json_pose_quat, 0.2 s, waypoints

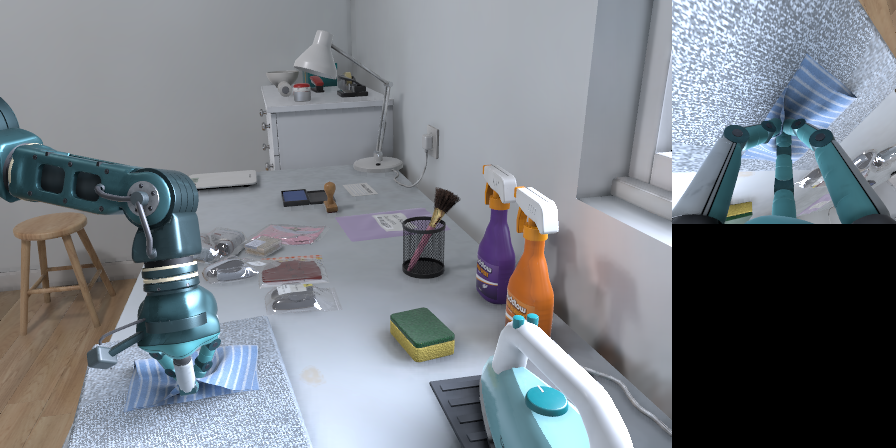R 186 -253 43, 22 27 -94, 59 73 35, 0, tips 0 -10 153, 5 3 154, -5 3 155. Camera -171 -767 453, 75 57 -34, 59 -81 -4
{"arm": {"position": [0.186, -0.253, 0.043], "rotation": [0.061, 0.329, 0.928, 0.166], "gripper": 0.000, "thumb": [0.000, -0.010, 0.153], "index": [0.005, 0.003, 0.154], "middle": [-0.005, 0.003, 0.155]}}

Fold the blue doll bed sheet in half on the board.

{"arm": {"position": [0.186, -0.253, 0.045], "gripper": 0.044, "thumb": [0.000, 0.016, 0.135], "index": [-0.030, -0.017, 0.120], "middle": [0.030, -0.017, 0.121]}}
